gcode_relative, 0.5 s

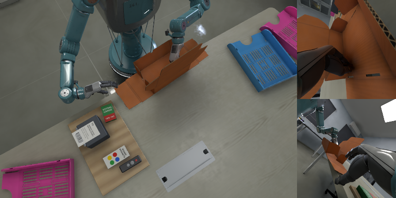R 458 -379 791, 26 68 -68, 24 64 73, 78, tips 15 0 125, 21 93 126, 4 94 125. L 534 24 769, 39 22 -89, -53 85 -2, 0, tips 14 -39 124, 19 -51 125, 2 -51 125. Base. Camera 902 -425 1744, -28 18 -94, 55 84 0

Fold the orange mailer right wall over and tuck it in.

T1 G91 G1 X-17.4 Y-25.4 Z-77.8 A3.0 B-1.0 C0.3 S77.6
